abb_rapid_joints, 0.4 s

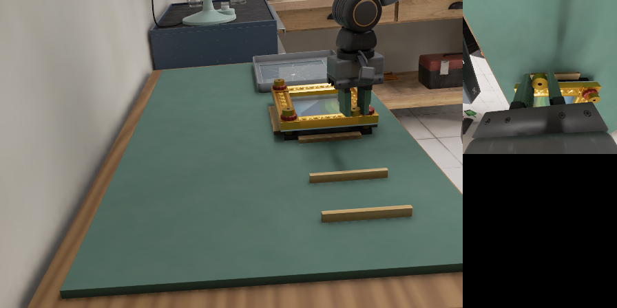R joints -30 16 107 0 56 94, 424 215 102, 0 0 -100, 90 44 0, 26. Torso joints 431. Base. Camera 359 1165 448, 30 -86 -42, -95 -29 -8
MoveAbsJ [-30.4,16.1,107.5,0.3,56.4,94.1], vmax, fine, tool0;
g_MoveTo 25.5;
Set_torso [430.7];
Set_base [0.0,0.0,0.0];

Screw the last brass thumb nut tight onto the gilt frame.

MoveAbsJ [-29.0,13.7,108.9,0.2,57.4,48.6], vmax, fine, tool0;
g_MoveTo 0.0;
